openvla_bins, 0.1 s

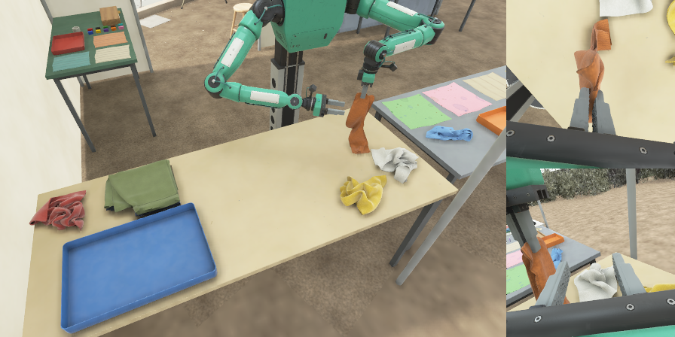R 392 -266 1357, 98 17 -12, -21 71 -68, 55. L 506 -339 1412, 2 69 72, -32 68 -65, 6. Base. Camera 1870, -2 -70 -72

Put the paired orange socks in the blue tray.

128 128 128 128 128 128 128 126 134 115 128 126 125 6 128 128 128
